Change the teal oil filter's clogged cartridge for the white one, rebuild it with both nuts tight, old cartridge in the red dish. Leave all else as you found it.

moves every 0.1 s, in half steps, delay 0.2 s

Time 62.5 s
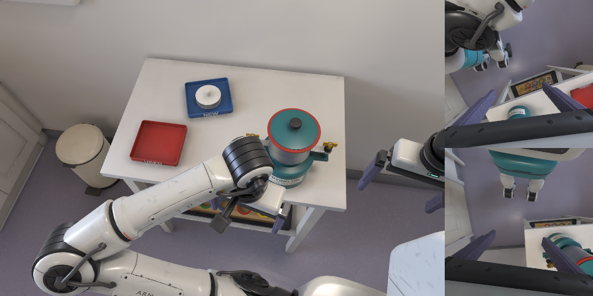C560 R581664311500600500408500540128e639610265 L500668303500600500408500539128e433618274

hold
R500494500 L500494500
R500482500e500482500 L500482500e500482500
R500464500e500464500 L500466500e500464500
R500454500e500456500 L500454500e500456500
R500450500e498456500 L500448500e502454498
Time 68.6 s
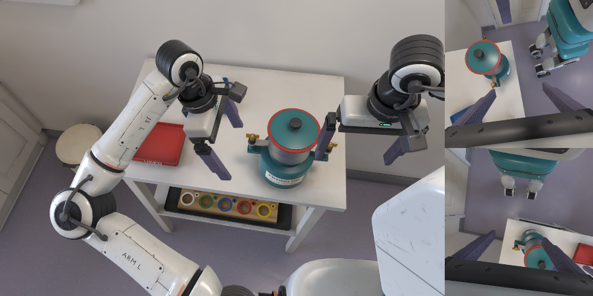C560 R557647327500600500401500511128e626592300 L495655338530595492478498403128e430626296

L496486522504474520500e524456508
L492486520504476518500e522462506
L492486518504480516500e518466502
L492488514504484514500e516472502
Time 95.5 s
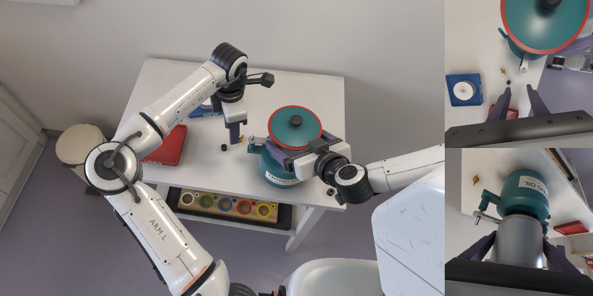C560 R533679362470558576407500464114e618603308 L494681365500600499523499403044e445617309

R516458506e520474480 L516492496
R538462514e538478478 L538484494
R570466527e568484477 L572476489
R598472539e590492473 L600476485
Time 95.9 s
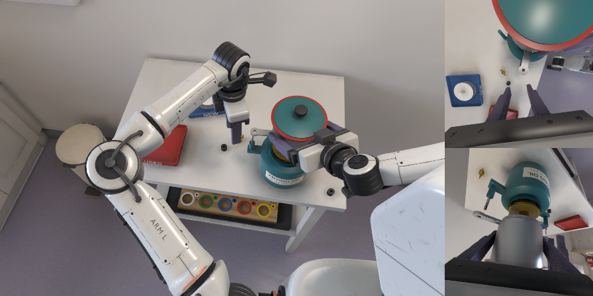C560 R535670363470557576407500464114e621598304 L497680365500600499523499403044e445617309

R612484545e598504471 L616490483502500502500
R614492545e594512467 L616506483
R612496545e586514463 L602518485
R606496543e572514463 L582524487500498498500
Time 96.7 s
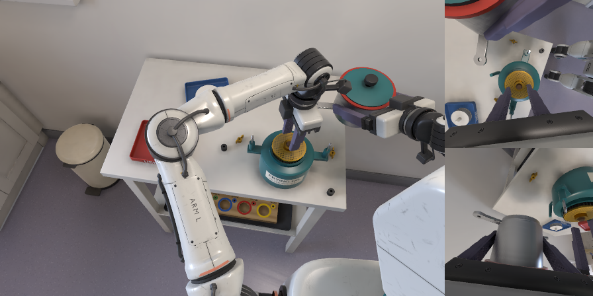C560 R578666380470557576407499464114e656599290 L534681359499600500524500403044e469612321

R498498498500502500500
hold
R500496500
L498506500
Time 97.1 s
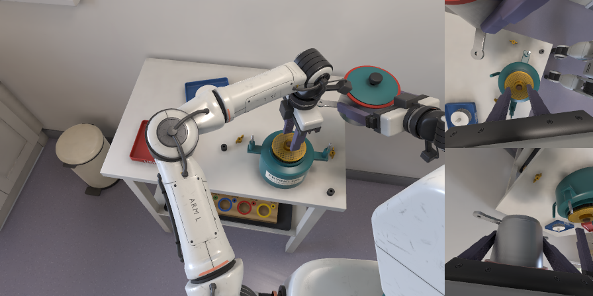C560 R579666380471557577406500465114e657600289 L534681359500600500524500403044e469612321

L498514500
L500526498
L500532498
L498528500
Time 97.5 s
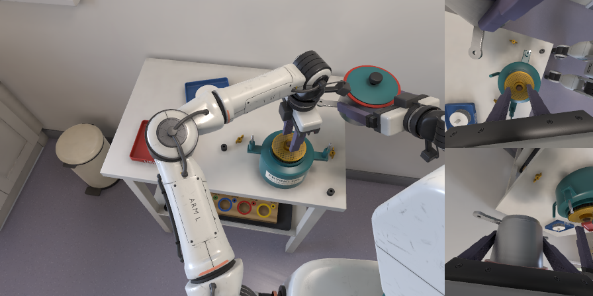C560 R579666380471557577406500465114e657600289 L534683359500600500524500403044e469613321

L500518500
L500510498
hold
hold
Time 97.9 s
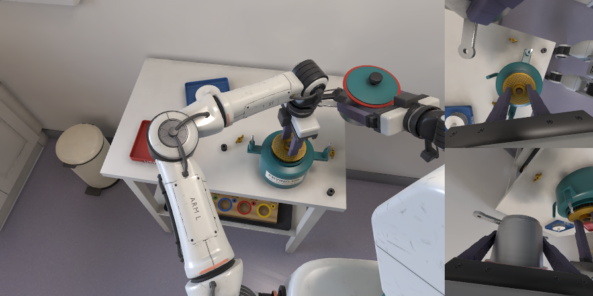C560 R579666380471557577406500465114e657599289 L534689359500600500524500403044e469615322

L500498500500502500460
L500498500500502500460
L500500500500500500460
hold
R500496498502498500500 L500500500500500500460
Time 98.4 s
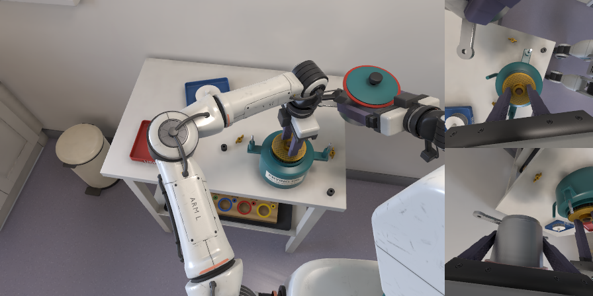C560 R579666380471557577406500465114e657600290 L534689359500600500523500403044e469615322

hold
hold
hold
hold
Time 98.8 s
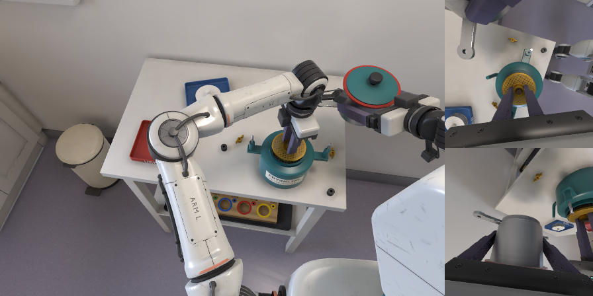C560 R579666380471557577407500464114e657600289 L534689359500600500523500403029e469616322

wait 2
L498492500
L498482498
L500470498
L498464500
L490462502
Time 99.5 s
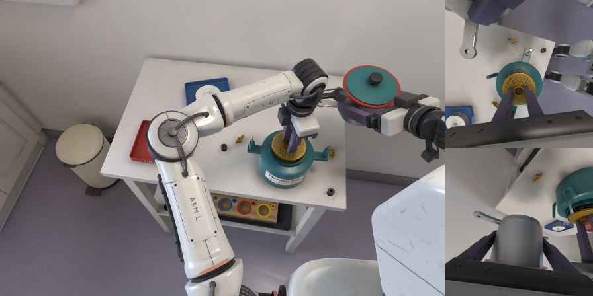C560 R579666380471557577407500464114e657600289 L534687359500600500523500403029e468615322

L474460504
L444454507e464482476
L416448511e448482467
L398444513
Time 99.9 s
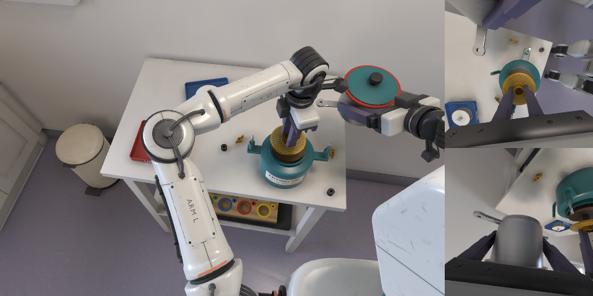C560 R579666380471557577407500464114e657600289 L531679360500600500523500403029e467612320

L396448515
L402474515
L412508513
L424552511
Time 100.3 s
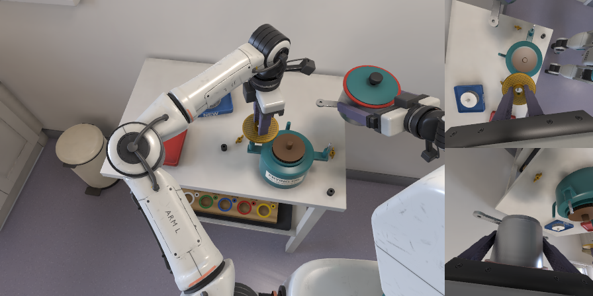C560 R579666380471557577407500464114e657600289 L510668363501600500523500403029e454610313

L432586511
L438602509e462542484
L438604509e466542484
L438604509e470540484
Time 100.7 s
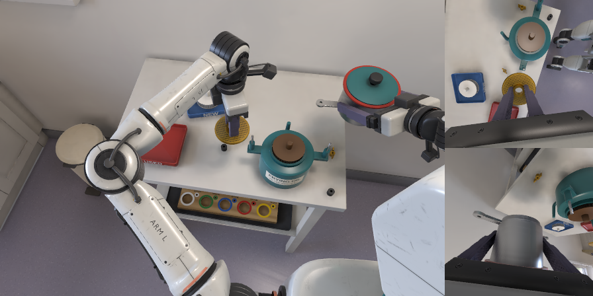C560 R579666380471557577407500464114e657600289 L493677366500600500523500403029e445617309

L440604509
L442602509
L444596507
L458578506
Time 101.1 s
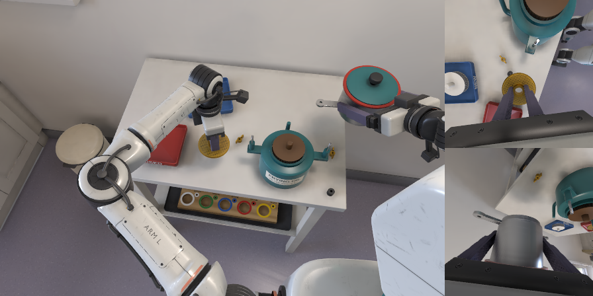C560 R579666380471557577407500464114e657600289 L479701368500600499523499403029e438626306

L476558504
L490536500
L498518500
hold
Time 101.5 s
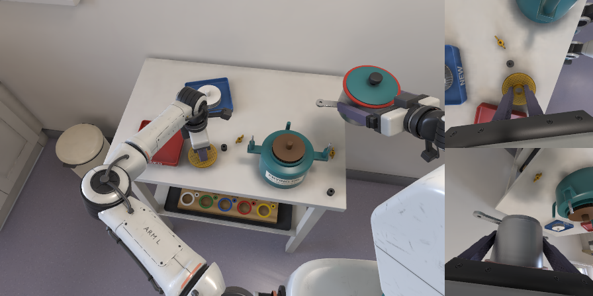C560 R579666380471557577407500464114e657600289 L470719370500600499523500403029e436633305

hold
L500500500
hold
L500502500500500500515
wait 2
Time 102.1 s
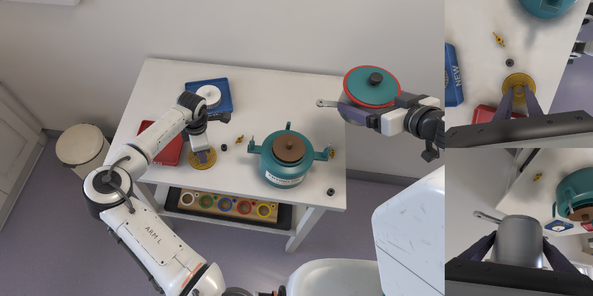C560 R579666380471557577407500464114e657600289 L470721370500600500523500403029e436634305

R500498500
L500498498
L502486500
L506470502500500500490
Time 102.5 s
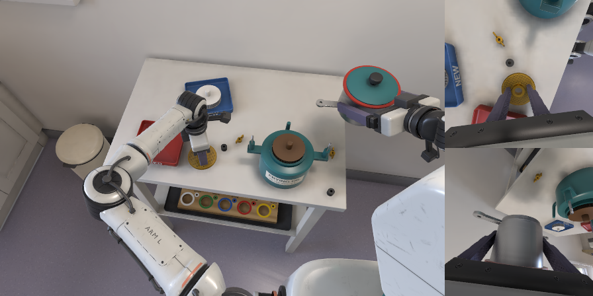C560 R579666380471557577407500464114e657600289 L470721370500600500523500403044e436634305

L524446508
L544426514500502500500e520466514
L560414521e534460526
L570410523500502500500e544460532
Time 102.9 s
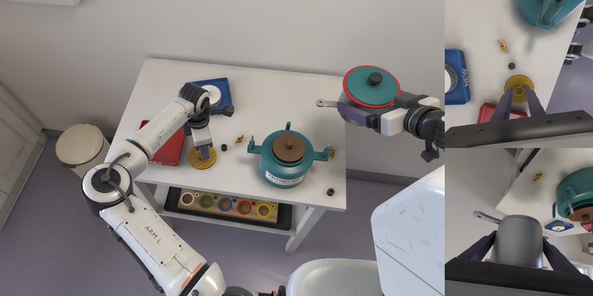C560 R579666380471557577407500464114e657600289 L473713371500600500523500403034e437632306

L574408525500504500500
L574408527
L574410525500502500500
L574414521500504500500
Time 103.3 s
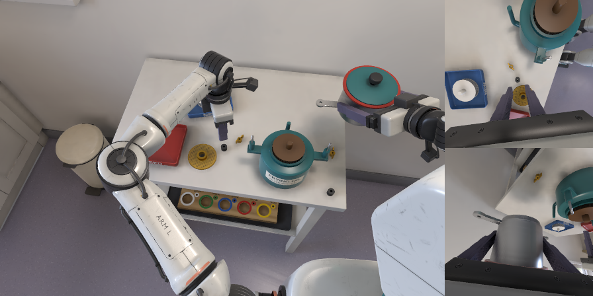C560 R579666380471557577407500464114e657600289 L489693376500600500521500402034e446623312

L578432505500504500500
R500496498500500502500 L582460485500504500500
L586492459
L589516439500502500500e516488502
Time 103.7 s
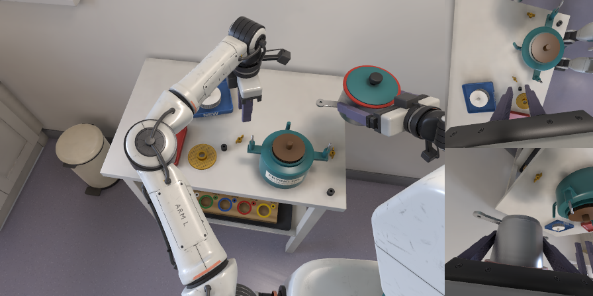C560 R579666380471557577407500464114e657600289 L506676379500600500518500402034e460616318

L591526431500504500500e518490504
L587526433e522496508
L569520449500502498500e520496506
L544514466
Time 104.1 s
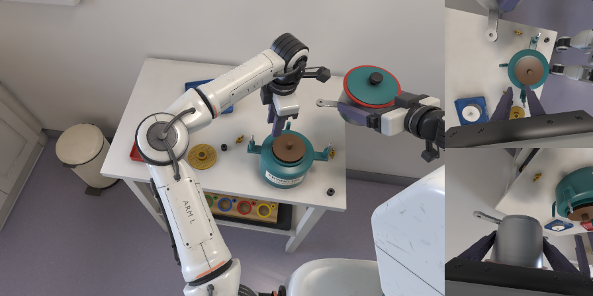C560 R579666380470557577407500464114e657600289 L525679365499600500516500401034e465613320

L522506482
hold
hold
hold
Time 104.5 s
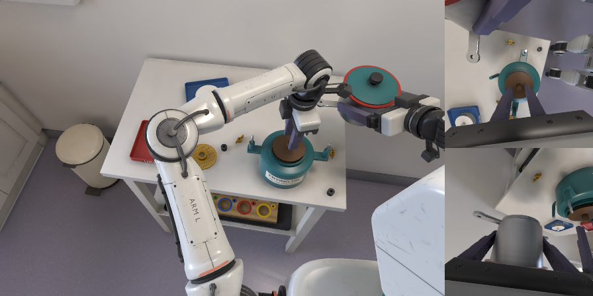C560 R579666380470557577407499464114e657600289 L534682359500600500515500401034e469612321

L498506500
L500514500
L500526500
L498532498
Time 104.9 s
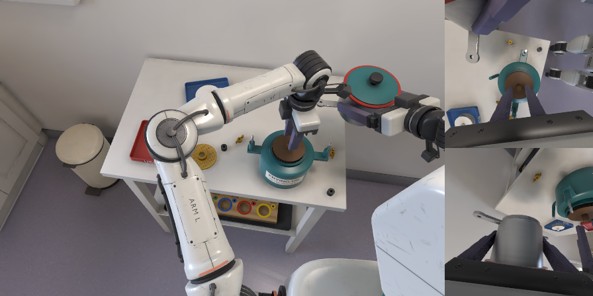C560 R579666380470557577407500464114e657600289 L534683359500600500515500401034e469612321

L498528498
L500518500
L500510500
hold
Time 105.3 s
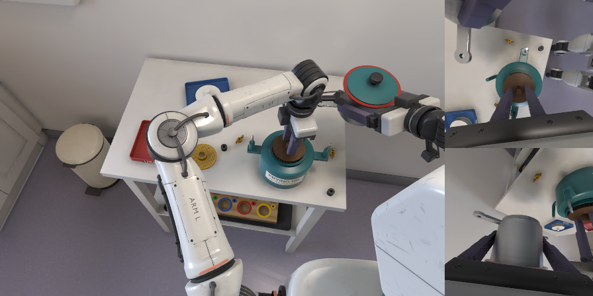C560 R579666380470557577407500464114e657600289 L534689359500600500515500401034e468615322

hold
L500498500500500500466
hold
hold
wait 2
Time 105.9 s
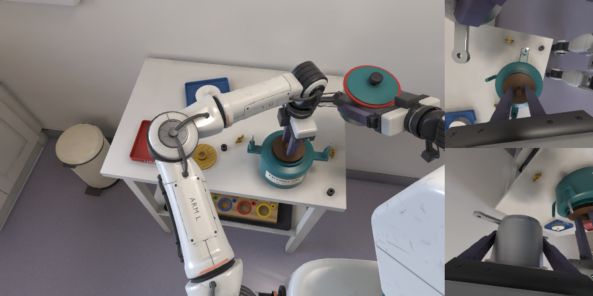C560 R579666380470557577407500464114e657600289 L534690359500600500515500401034e468616322

hold
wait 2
L500492498
L500484500
L498474500
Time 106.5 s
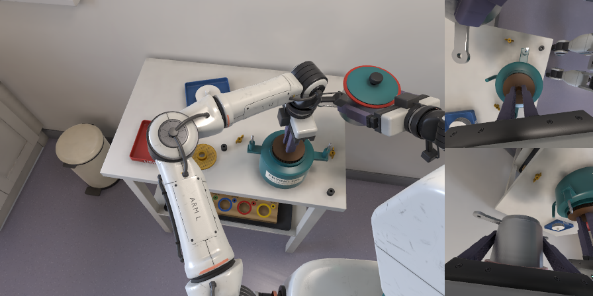C560 R579666380470557577407500464114e657600289 L534689359500600500515500401016e468616322

L494470504
L480464522
L462460540
L443458559
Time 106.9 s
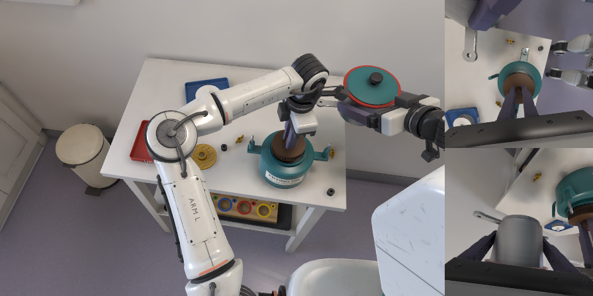C560 R579666380470557577407500464114e657600289 L533684360500600500515500401016e468614322

L429458573
L421464571
L417478561
L408504537e470506490
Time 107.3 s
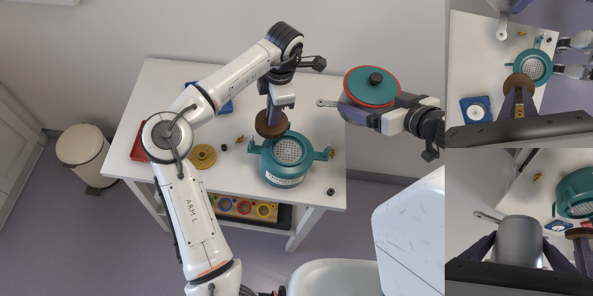C560 R579666380470557577407500464114e657600289 L519675374501600499515499401016e467613321

L400528515e446512479
L396542503e436522475
L394550499e438528473
L394550497e442528471
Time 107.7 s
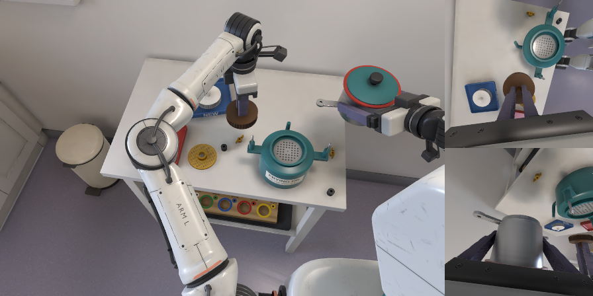C560 R579666380470557577407499464114e657600289 L499677381500600500515500401016e460615319

L394550497e448528471
L394550497e454526471
L392550497
L392550497
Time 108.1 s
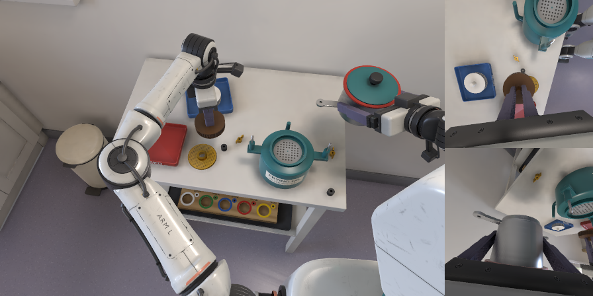C560 R579666380470557577407499464114e657600289 L475689381500600500515500401016e447622313

L394548497
L396550497
L400548497
L422544497
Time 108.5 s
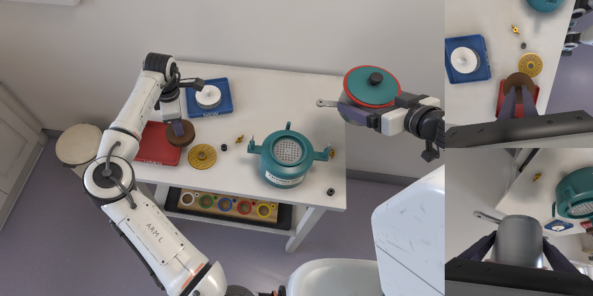C560 R579666380470557577407499464114e657600289 L452700381500600500515500401016e439628307

L448540499
L476536500
L494530500
L500522500
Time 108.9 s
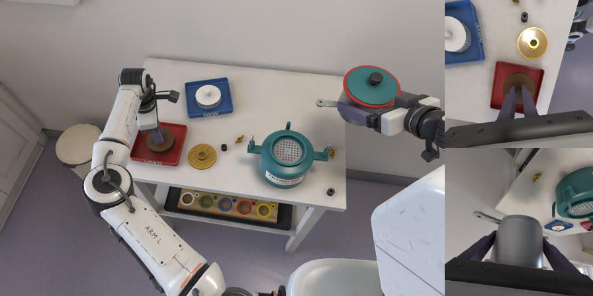C560 R579666380470557577407500464114e657600289 L436710381500600500515500401016e437633306

L502514500
L502506500
hold
hold
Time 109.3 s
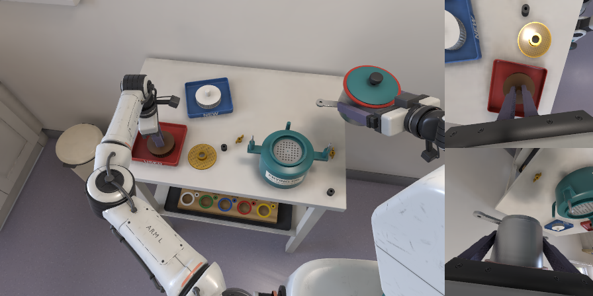C560 R579666380470557577407500464114e657600289 L436715381500600500515500401016e437636306

R500498500 L500504498500500500518
hold
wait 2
L500500500
hold
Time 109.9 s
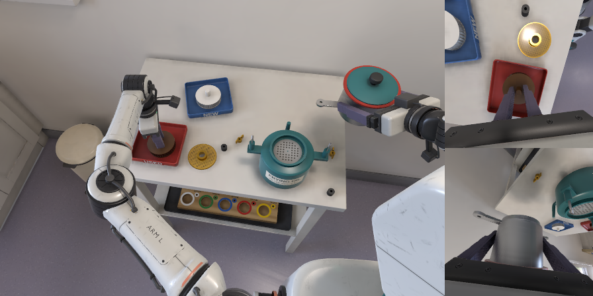C560 R579666380470557577407500464114e657600289 L436715381500600500515500401034e437636307

L500490500
L500478500500498498500
L506462504502488492500
L516442514504472484500
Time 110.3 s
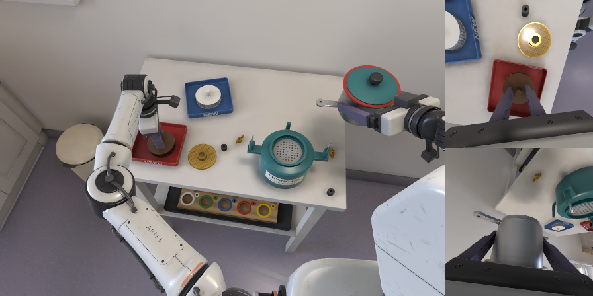C560 R579666380470557577407500464114e657600289 L436714381500600500515500401034e437636306

L532446534508456476500
L555470563512444470500
L571492583518438468500e516506518
L577504595522436468500e512508514
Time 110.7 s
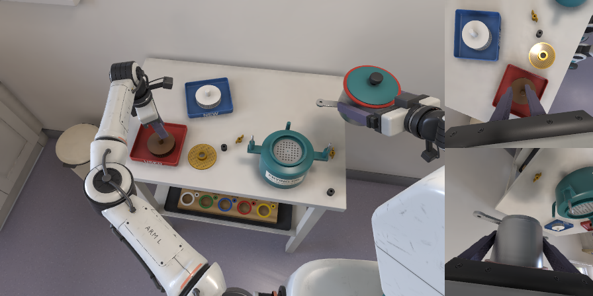C560 R579666380470557577407500464114e657600289 L440704385511599504535500406034e438633307

L577504599526434472500
L575506601530434476500
L569504599532436480500
L563504595534440484500
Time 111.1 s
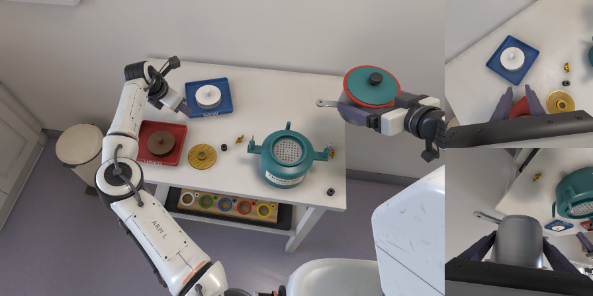C560 R579666380470557577407500464114e657600289 L458704407525591533579500439034e441635310

L555502583532448488500
L543500560524460492500
L530498540518474496500
hold
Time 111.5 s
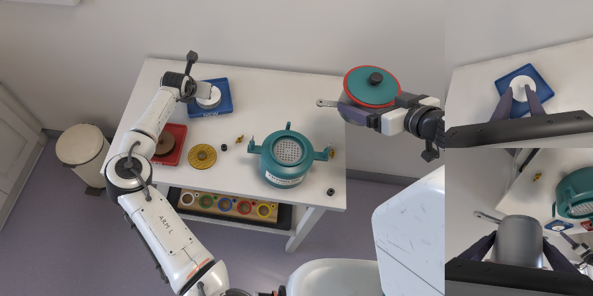C560 R579666380470557577407500464114e657600289 L470705425516580558596500473034e444636313

L502500502
L498500500
hold
hold
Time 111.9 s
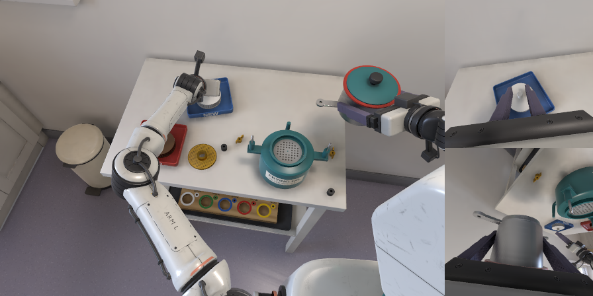C560 R579666380470557577407500464114e657600289 L474705430511574566599500485034e447635315

L500506498
L500514498
L500526498
L500532498
L500528498
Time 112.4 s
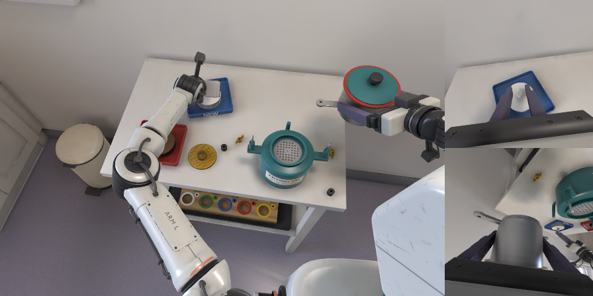C560 R579666380470557577407500464114e657600289 L474706430511574566599500484034e447636315

L502518498
L502508498
hold
hold
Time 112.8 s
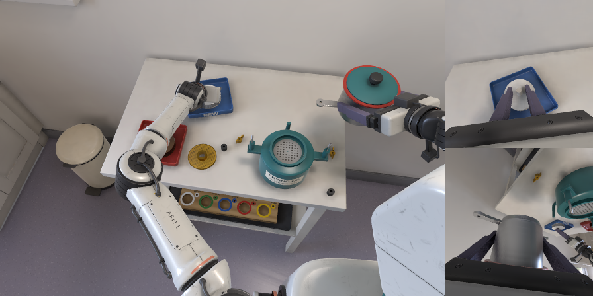C560 R579666380470557577407500464114e657600289 L474712429511574566599500484034e448638316

L498500500500498500465
hold
hold
hold
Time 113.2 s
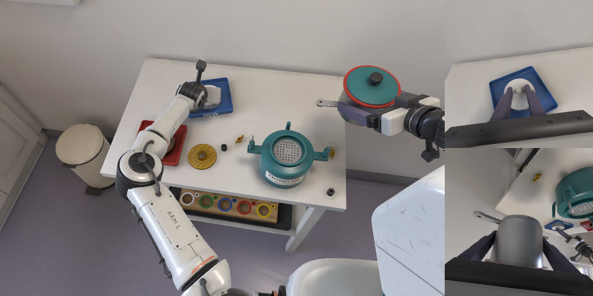C560 R579666380470557577407500464114e657600289 L474712429511574566599500485034e448638316

hold
hold
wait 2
L506488496
L514474492
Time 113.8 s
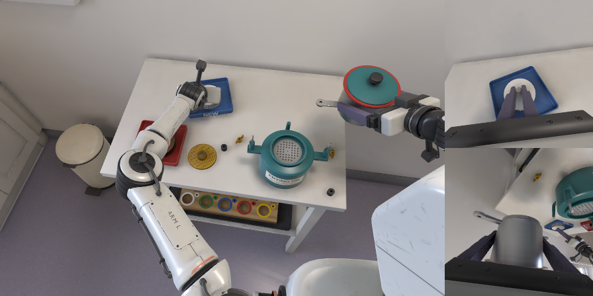C560 R579666380470557577407500464114e657600289 L474713429510574566599500485016e448638316

L532448482e496456494
L550426473498498500500e498442492
L564412465496496502500
L570412459494496502500
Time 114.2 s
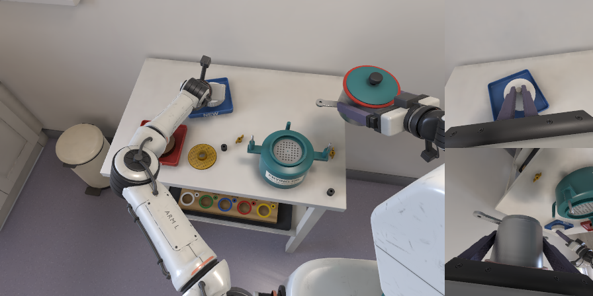C560 R579666380470557577407500464114e657600289 L479705427510574566599500486016e447633315

L573420451496496500500
L573436441496496500500
L571458423496496500500
L571478409496498500500
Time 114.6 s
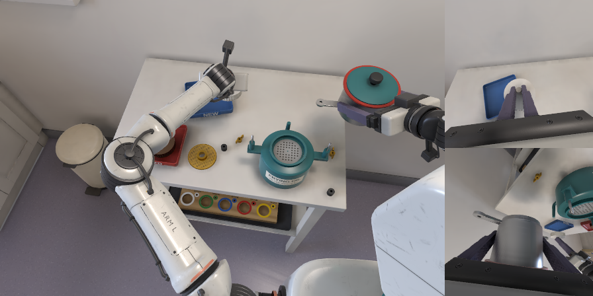C560 R579666380470557577407499464114e657600289 L495687417507576564599500489016e448621313

L569488401496498500500e500470488
L571490397494496500500e508468492
L571492397494496500500e516470498
L571494397494496500500e522470502
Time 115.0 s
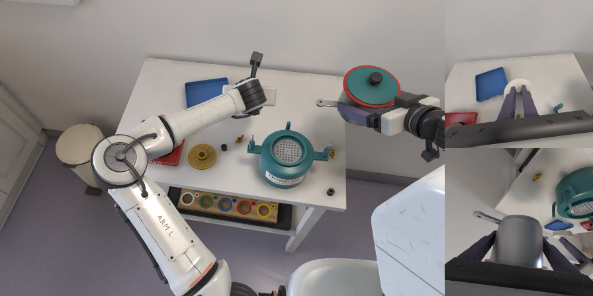C560 R579666380470557577407500464114e657600289 L510681396505578563600500491016e448614310

L571492397e532468506
L569494399494496500500e540468510
L561498409e544472512
L551504427496498500500e542478512
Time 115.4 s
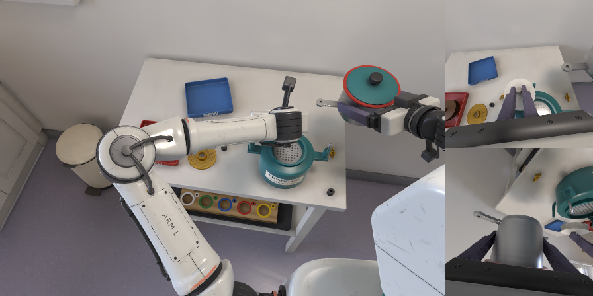C560 R579666380470557577407500464114e657600289 L523680377504579561600500494016e453607310

L533510454
L512514480
L504510494498500498500
hold
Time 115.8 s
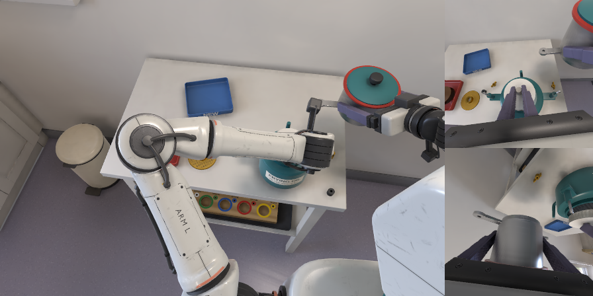C560 R579666380470557577407499464114e657600289 L534681360502581559600500496016e461602312

hold
hold
L500504500
L500508500
L500510500
